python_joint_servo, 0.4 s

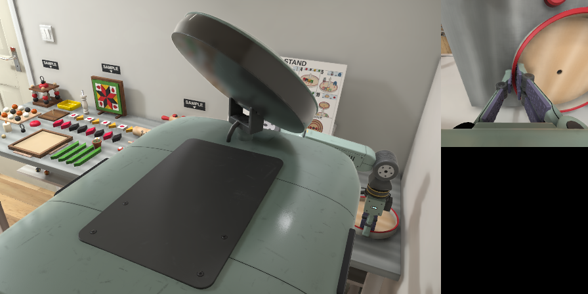R joints -21 105 96 105 77 80 -173, 646 -258 31, 0 0 -100, 100 0 0, 7. Torso joints 620. Base. Camera -343 -182 816, 79 36 -49, 42 -91 1
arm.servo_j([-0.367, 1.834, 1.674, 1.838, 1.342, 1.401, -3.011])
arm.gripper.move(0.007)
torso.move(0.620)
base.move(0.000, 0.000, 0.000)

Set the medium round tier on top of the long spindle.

arm.servo_j([-0.425, 1.933, 1.557, 1.845, 1.229, 1.481, -3.008])
arm.gripper.move(0.000)
